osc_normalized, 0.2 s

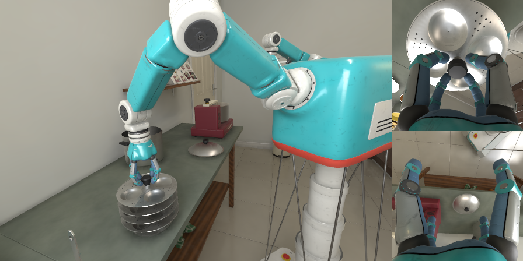R 409 -90 384, 0 0 -100, 0 100 0, 126, tips 0 -73 123, 72 0 123, 0 72 123, -72 0 123. L 189 645 158, 1 -2 -100, 60 -80 2, 38, tips 0 26 123, 26 0 123, 0 -26 123, -25 0 123. Base. Camera -364 736 467, 86 -42 -29, -45 -89 -5

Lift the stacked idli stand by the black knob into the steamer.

[0.000, 0.000, 0.000, 0.000, 0.000, 0.000, -1.00, 0.000, 0.000, 0.000, 0.000, 0.000, 0.000, 0.000, 0.000, 0.000, 0.000, 0.000, 0.000, -0.004, -0.003, -0.003, -0.007, 0.012, 0.718, 0.38, 0.000, 0.000, 0.000, 0.008, 0.000, 0.000, 0.000, 0.000, 0.000, 0.000, 0.000, 0.000, 0.000, 0.000, 0.000]
